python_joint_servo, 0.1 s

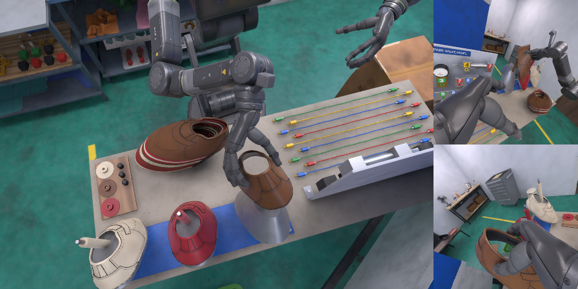R joints 68 17 -39 87 2 -96 128, 678 -178 429, 82 27 -50, 22 -96 -16, 69, tips 15 5 125, 21 88 125, 4 91 125, -12 109 119, -28 106 101. L joints 32 81 -26 116 130 -45 17, 393 218 377, -19 -83 -53, -96 26 -7, 96, tips 16 12 123, 21 -102 125, 3 -106 126, -13 -107 122, -27 -102 104. Torso joints 339. Base. Camera 808 -312 993, -37 10 -92, 33 94 -2
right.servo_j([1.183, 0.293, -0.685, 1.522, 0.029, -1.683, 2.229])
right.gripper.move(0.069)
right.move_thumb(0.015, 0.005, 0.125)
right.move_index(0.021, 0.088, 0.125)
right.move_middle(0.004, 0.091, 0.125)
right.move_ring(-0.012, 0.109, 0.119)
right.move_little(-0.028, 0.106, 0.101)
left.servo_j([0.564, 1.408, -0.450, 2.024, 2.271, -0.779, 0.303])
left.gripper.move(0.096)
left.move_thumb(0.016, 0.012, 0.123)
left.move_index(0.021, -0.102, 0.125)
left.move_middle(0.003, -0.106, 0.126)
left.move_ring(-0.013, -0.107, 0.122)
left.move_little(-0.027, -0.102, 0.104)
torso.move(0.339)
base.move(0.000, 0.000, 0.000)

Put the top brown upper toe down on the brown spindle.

right.servo_j([1.207, 0.147, -0.821, 1.234, -0.181, -1.655, 2.391])
right.gripper.move(0.053)
right.move_thumb(0.017, 0.024, 0.124)
right.move_index(0.021, 0.073, 0.125)
right.move_middle(0.003, 0.086, 0.125)
right.move_ring(-0.012, 0.110, 0.119)
right.move_little(-0.028, 0.104, 0.102)
left.servo_j([0.568, 1.409, -0.449, 2.027, 2.270, -0.779, 0.308])
left.move_thumb(0.015, 0.012, 0.123)
left.move_index(0.021, -0.105, 0.125)
left.move_ring(-0.013, -0.106, 0.122)
left.move_little(-0.028, -0.104, 0.102)
torso.move(0.338)
